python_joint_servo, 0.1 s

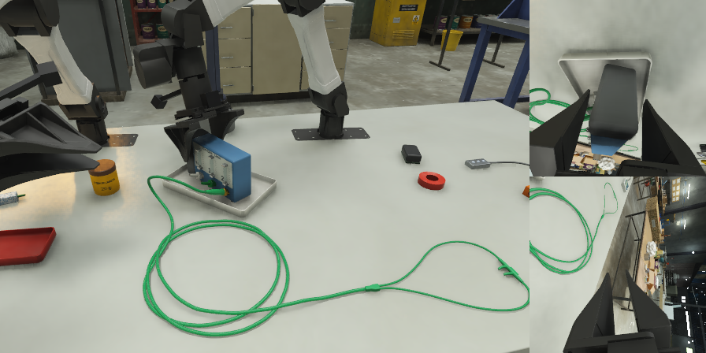R joints 0 33 71 38 28 45, 528 -134 1026, 28 88 -37, 17 33 93, 22. L joints 64 25 88 71 110 102, 242 -28 877, 29 20 -94, -61 79 -2, 75. Camera 924 26 1231, -85 10 -52, 11 99 2
right.servo_j([0.003, 0.574, 1.244, 0.664, 0.487, 0.779])
right.gripper.move(0.022)
left.servo_j([1.116, 0.430, 1.537, 1.233, 1.928, 1.787])
left.gripper.move(0.075)

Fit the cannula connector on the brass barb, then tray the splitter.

left.servo_j([1.123, 0.430, 1.434, 1.336, 1.929, 1.798])
